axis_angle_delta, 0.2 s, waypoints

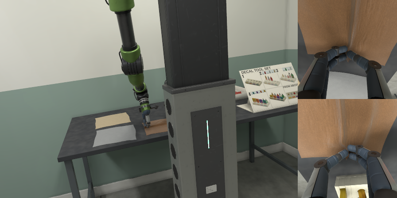R 426 -87 815, 3 0 -100, 100 0 3, 0, tips 0 -6 141, 12 9 144, -12 10 145. L 428 116 815, 3 0 -100, -100 0 -3, 0, tips 0 7 141, 12 -8 144, -12 -8 144. Base. Camera -893 350 1331, 95 -19 -25, -22 -97 -12

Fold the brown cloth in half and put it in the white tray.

right position: 0.0 -0.1 1.6; rotation: -0.23 -0.96 -0.17 1.5; thumb: 0.0 1.6 -0.8; index: 0.0 -1.5 -0.6; middle: 0.0 -1.6 -0.7
left position: -0.1 0.1 1.5; rotation: 0.18 -0.93 -0.33 1.5; gripper: 0.1; thumb: 0.0 -1.6 -0.9; index: 0.0 1.5 -0.7; middle: 0.0 1.4 -0.7
base: 0.0 0.0 0.0
